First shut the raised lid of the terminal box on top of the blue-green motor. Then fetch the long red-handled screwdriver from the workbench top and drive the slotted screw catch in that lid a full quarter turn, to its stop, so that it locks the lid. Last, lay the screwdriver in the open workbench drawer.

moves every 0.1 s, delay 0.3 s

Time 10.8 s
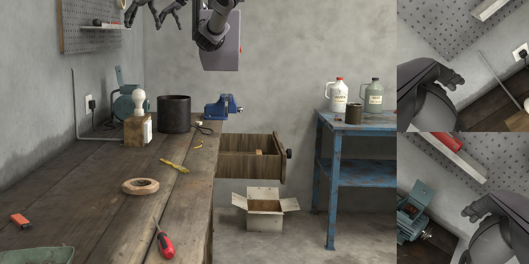C513 R465498861500600500400500507096t515488623i526605624m505606625r484606622l460602603e532496910 L451498696500600500600500492096t515512623i526395624m505394625r484394622l460398603e529471637

hold
B499498499
B496493498
B491486495
B487478492
B483471490
B479466488
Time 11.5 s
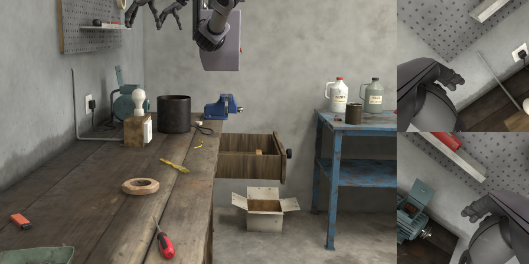C513 R467498864500600500400500508096t515488623i526605624m505606625r484606622l460602603e535496912 L452498699500600500600500492096t515512623i526395624m505394625r484394622l460398603e530471640

B475460486
B473456485
B470451483
B467447481
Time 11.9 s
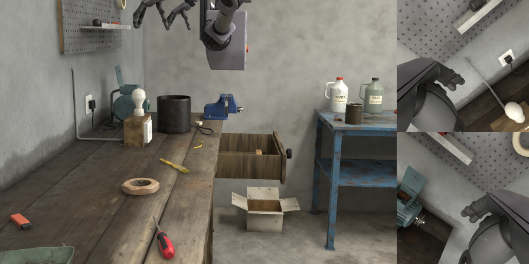C513 R483498883500600500401500512096t515488623i526605624m505606625r484606622l460602603e550496926 L462498718500600500599500488096t515512623i526395624m505394625r484394622l460398603e536471653

B465444480
B464443480
B463440479
B462439479
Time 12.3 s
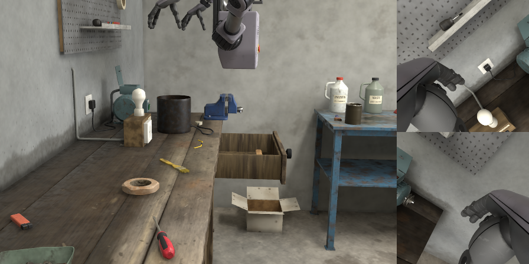C513 R503498904500600500401500517096t515488623i526605624m505606625r484606622l460602603e575496946 L473498741500600500598500483096t515512623i526395624m505394625r484394622l460398603e545471675

B462439479
B463440479
B465444480
B467446481
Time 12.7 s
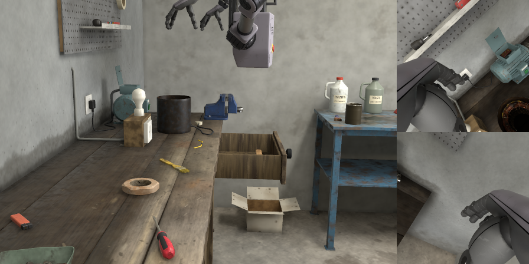C513 R530498930500600500403500523096t515488623i526605624m505606625r484606622l460602603e604496967 L490498769500600500597500477096t515512623i526395624m505394625r484394622l460398603e558471698

B469450482
B471454483
B473458485
B478464488
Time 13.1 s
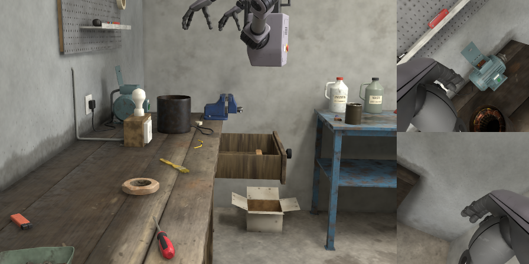C513 R556498952500600500404500529096t515488623i526605624m505606625r484606622l460602603e632496984 L507498794500600500596500471096t515512623i526395624m505394625r484394622l460398603e570471719

B482469490
B486476492
B490483494
B494490496
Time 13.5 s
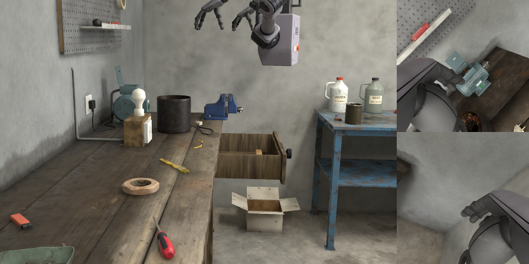C513 R575498966500600500406500533096t515488623i526605624m505606625r484606622l460602603e652496996 L520498810500600500594500467096t515512623i526395624m505394625r484394622l460398603e580471733

hold
hold
hold
hold
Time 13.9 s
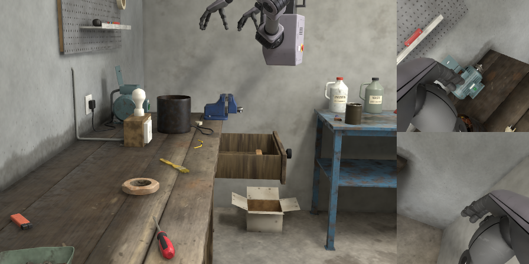C513 R580498970500600500406500534096t515488623i526605624m505606625r484606622l460602603e658496999 L523498815500600500594500466096t515512623i526395624m505394625r484394622l460398603e583471737

hold
hold
L500500501501500500500
L501500503502499499500
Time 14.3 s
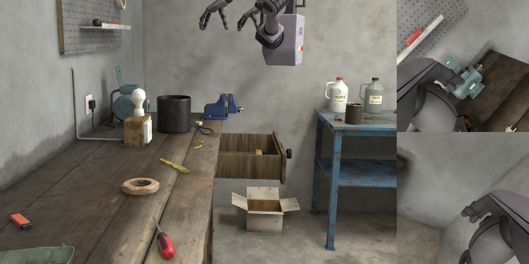C513 R580498970500600500406500534096t515488623i526605624m505606625r484606622l460602603e658496999 L523498814500600500594500466096t515512623i526395624m505394625r484394622l460398603e582471737

L501501506504497497500
L501501508507496495500
L502501511509495494500
L503501513511493493500
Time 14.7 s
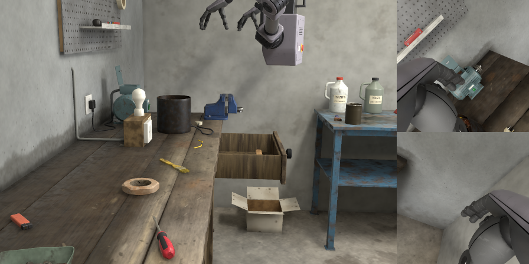C513 R580498970500600500406500534096t515488623i526605624m505606625r484606622l460602603e658496999 L524498816502600503595499468096t515512623i526395624m505394625r484394622l460398603e582470737

L503501516513491491500
L503500518515490489500
L503499519516489487500
L503498521518487485500
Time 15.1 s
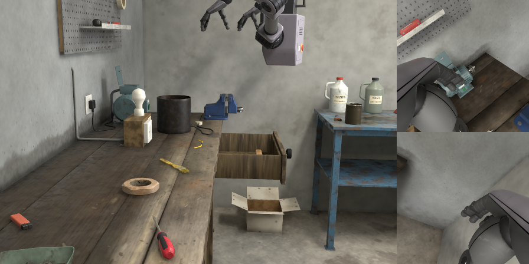C513 R580498970500600500406500534096t515488623i526605624m505606625r484606622l460602603e658496999 L525498822512597520597493477096t515512623i526395624m505394625r484394622l460398603e580470737

L502496522519485483500
L502495523520484481500
L501494523521482478500
L499492523521480475500
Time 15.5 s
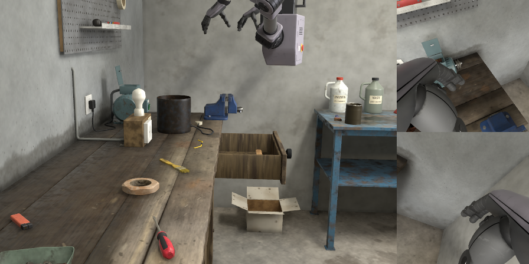C513 R580498970500600500406500534096t515488623i526605624m505606625r484606622l460602603e658496999 L527497832526584548596475492096t515512623i526395624m505394625r484394622l460398603e577470738

L496491522521479473500
L493490521521477469500
L491489519521476466500
L488489517521474464500
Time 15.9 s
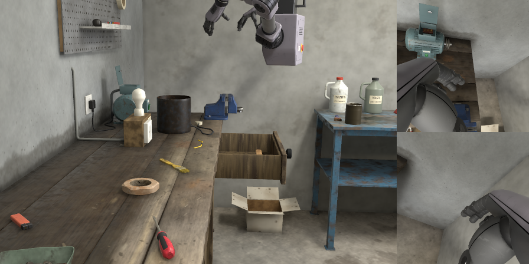C513 R580498970500600500406500534096t515488623i526605624m505606625r484606622l460602603e658496999 L527492844533553578581441506096t515512623i526395624m505394625r484394622l460398603e572471738

L485491515520473461500
L481493513519473458500
L478495510518473455500
L476498507517473453500
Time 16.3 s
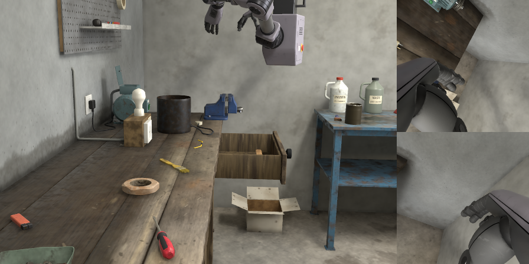C513 R580498970500600500406500534096t515488623i526605624m505606625r484606622l460602603e658496999 L521486852515511598535406505096t515512623i526395624m505394625r484394622l460398603e566473739

L473502505517472450500
L471506502516472449500
L468511501516471449500
L465515499516469451500
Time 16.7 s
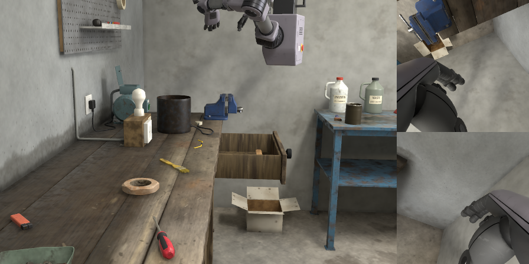C513 R580498970500600500406500534096t515488623i526605624m505606625r484606622l460602603e658496999 L507485856466489594460412476096t515512623i526395624m505394625r484394622l460398603e560475740

L459521497516465453500
L456524493516462460500
L457525489515462469500
L462524486514464476500
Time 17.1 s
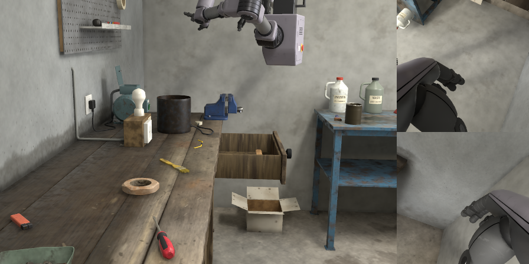C513 R580498970500600500406500534096t515488623i526605624m505606625r484606622l460602603e658496999 L492492854429507570434457438096t515512623i526395624m505394625r484394622l460398603e555478740

L465524482515464479500
L469522479516465481500
L474521476517466484500
L478521473517467487500
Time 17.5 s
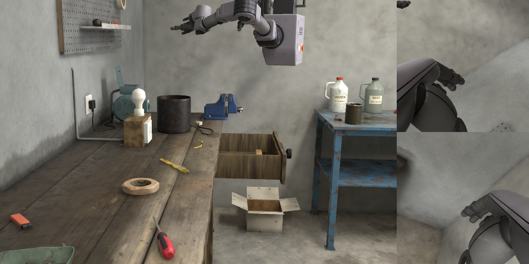C513 R580498970500600500406500534096t515488623i526605624m505606625r484606622l460602603e658496999 L473503846409530528470498405096t515512623i526395624m505394625r484394622l460398603e551479742

L483520473517469489500
L487518472517470491500
L490516472517471494500
L493514472516472497500
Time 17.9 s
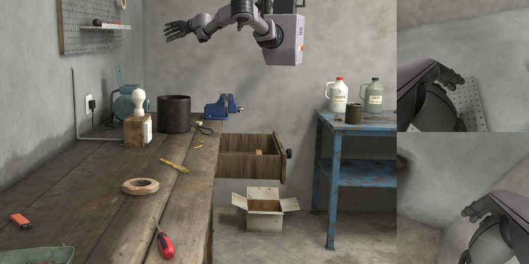C513 R580498970500600500406500534096t515488623i526605624m505606625r484606622l460602603e658496999 L463515832414550491526528408096t515512623i526395624m505394625r484394622l460398603e548480743

L496512472515474499500
L499510473515476500500
L501509474514478502500
L503507475512478503500
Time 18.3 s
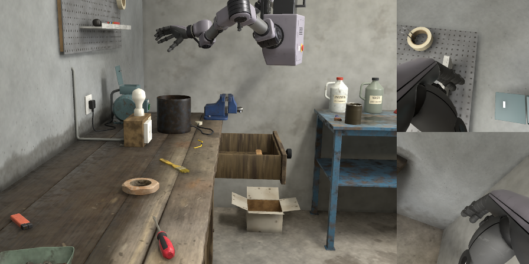C513 R580498970500600500406500534096t515488623i526605624m505606625r484606622l460602603e658496999 L460521820424559473558544431096t515512623i526395624m505394625r484394622l460398603e545481744

L504505478511481504500
L505503480510483505500
L505503481508485505500
L506502483507486505500
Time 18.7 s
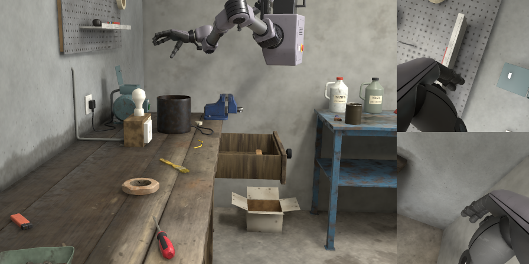C513 R580498970500600500406500534096t515488623i526605624m505606625r484606622l460602603e658496999 L462525809432563463573557463096t515512623i526395624m505394625r484394622l460398603e543482745

L506501486506488505500
L505500488505490504500
L504500490504492504500
L504499493503494503500
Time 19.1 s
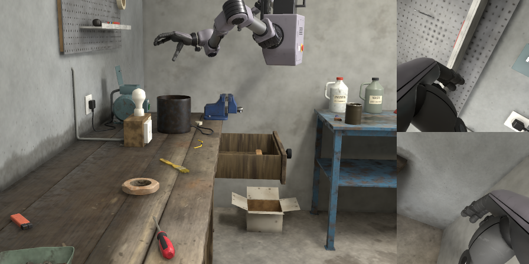C513 R580498970500600500406500534096t515488623i526605624m505606625r484606622l460602603e658496999 L464526801436563456574566488096t515512623i526395624m505394625r484394622l460398603e542482746

L503499495502496502500
L502500496501497502500
hold
hold
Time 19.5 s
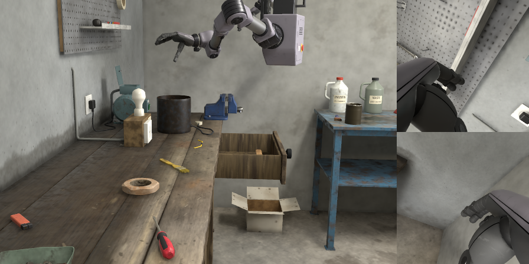C513 R580498970500600500406500534096t515488623i526605624m505606625r484606622l460602603e658496999 L466526798437562454571570497096t515512623i526395624m505394625r484394622l460398603e541482747

hold
L499500500
L494502502502502499500
L487506504504504498500
L480510506507506497500
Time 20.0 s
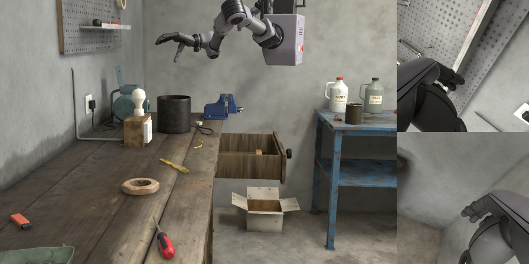C513 R580498970500600500406500534096t515488623i526605624m505606625r484606622l460602603e658496999 L466526797437562453571570497096t515512623i526395624m505394625r484394622l460398603e541482747

L474513509510508496500
L469515510513509495500
L468515509514510494500
L468514509515510493500
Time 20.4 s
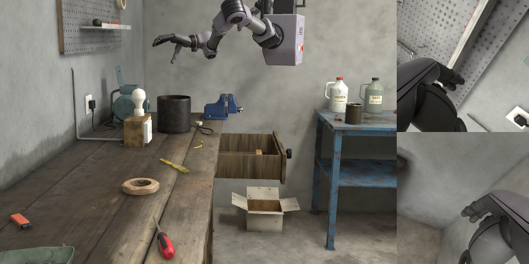C513 R580498970500600500406500534096t515488623i526605624m505606625r484606622l460602603e658496999 L459529800436568463573568498096t515512623i526395624m505394625r484394622l460398603e540481748

L470512509516510492500
L474509507516509492500
L480506505514508492500
L485504504512506493500
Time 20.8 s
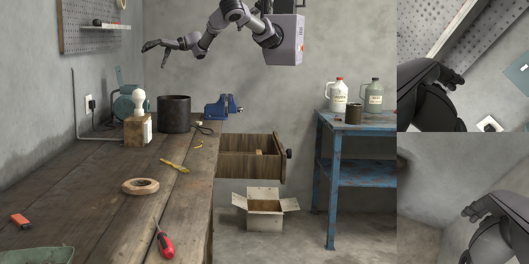C513 R580498970500600500406500534096t515488623i526605624m505606625r484606622l460602603e658496999 L446536805440579486580561501096t515512623i526395624m505394625r484394622l460398603e538478751

L489502503509504494500
L493501501506503496500
hold
L499500500
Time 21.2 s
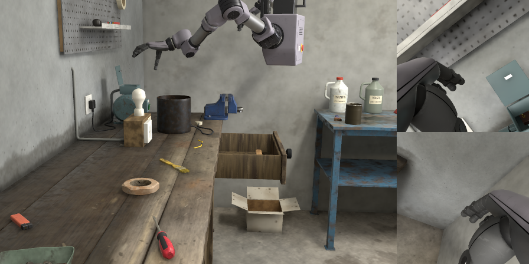C513 R580498970500600500406500534096t515488623i526605624m505606625r484606622l460602603e658496999 L438539808449586508586551503096t515512623i526395624m505394625r484394622l460398603e537476752

L500500501
hold
hold
L503498496501499500500
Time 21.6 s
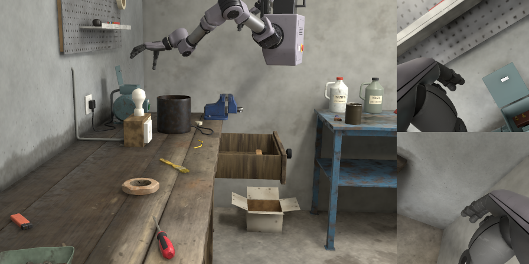C513 R580498970500600500406500534096t515488623i526605624m505606625r484606622l460602603e658496999 L437539808452587512588548503096t515512623i526395624m505394625r484394622l460398603e537476752

L507495490502497499500
L513495488504496498500
L518497490505497496500
L522500494505498495500
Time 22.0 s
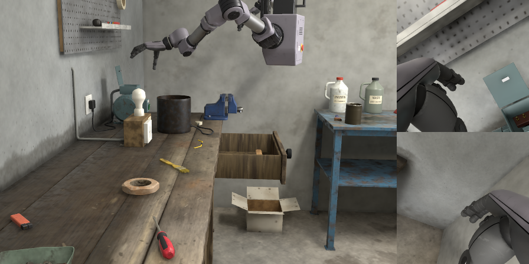C513 R580498970500600500406500534096t515488623i526605624m505606625r484606622l460602603e658496999 L438538806452587512588548506096t515512623i526395624m505394625r484394622l460398603e539479749

L523501499505500495500
L522500503505503495500
L520498505504505496500
L513494503502505499500
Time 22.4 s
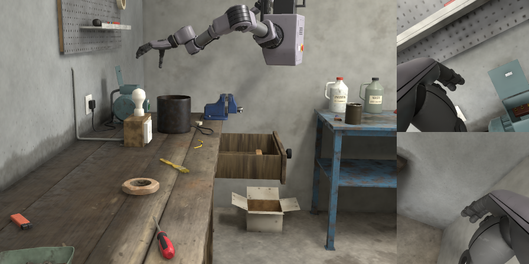C513 R580498970500600500406500534096t515488623i526605624m505606625r484606622l460602603e658496999 L447538804457589518590541511096t515512623i526395624m505394625r484394622l460398603e548494739

L504491502501505503500
L494489498500504505500e493582520
L485490495499502506500e485581532
L479492493498499506500
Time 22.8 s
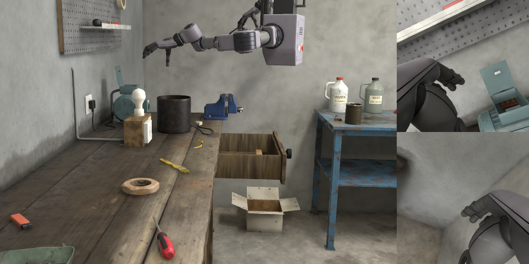C513 R580498970500600500406500534096t515488623i526605624m505606625r484606622l460602603e658496999 L453535806460588525592540506096t515512623i526395624m505394625r484394622l460398603e552520737

L471496489497496505500
L465501490496494504500
L462508499495494500500
L463514510493494496500
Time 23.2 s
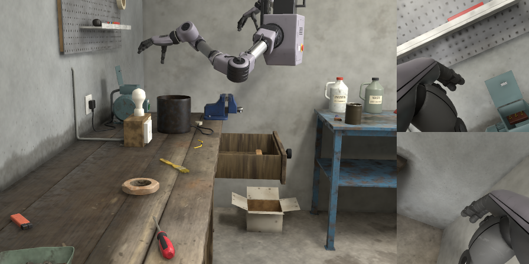C513 R580498970500600500406500534096t515488623i526605624m505606625r484606622l460602603e658496999 L444531802453585523588547506096t515512623i526395624m505394625r484394622l460398603e544549753

L467516524492497492500
L473515535492500490500
L480512544491502489500
L487508548491504490500
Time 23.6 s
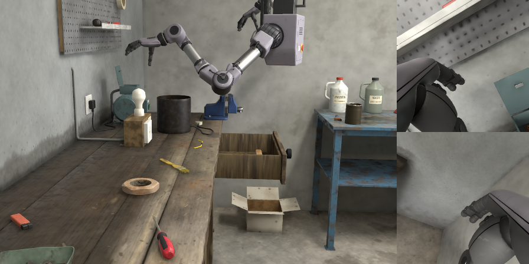C513 R580498970500600500406500534096t515488623i526605624m505606625r484606622l460602603e658496999 L427537808459590512591541506096t515512623i526395624m505394625r484394622l460398603e527562787

L493502546492505491500
L495499537493505493500
L491501521
L484506507499501499500
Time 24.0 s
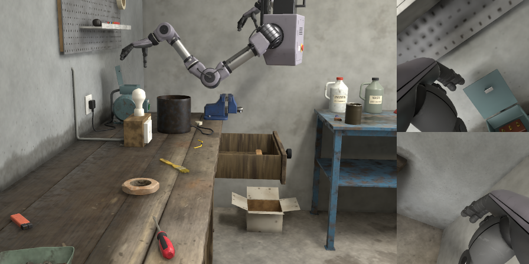C513 R580498970500600500406500534096t515488623i526605624m505606625r484606622l460602603e658496999 L423539828472596504596528496096t515512623i526395624m505394625r484394622l460398603e517557817

L474511501
L470513501
L478519501500500500500
L492522500
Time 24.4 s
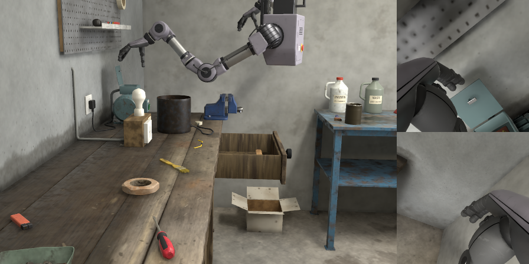C513 R580498970500600500406500534096t515488623i526605624m505606625r484606622l460602603e658496999 L416542831475597502597525493096t515512623i526395624m505394625r484394622l460398603e514552823

L506519499500500499500
L516513498
L524504498500500499500
L530502497499500497500
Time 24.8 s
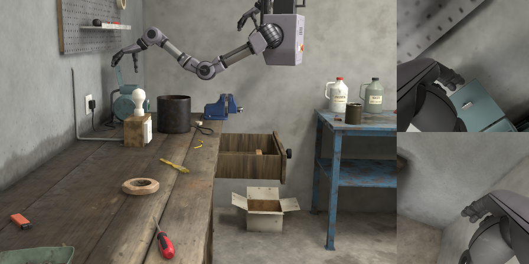C513 R580498970500600500406500534096t515488623i526605624m505606625r484606622l460602603e658496999 L412550832476597502597524493096t515512623i526394624m505394625r484394622l460398603e514552823

L531501497499500497500
L531504498500500497500
L530510498500500496500
L528515498500500496500
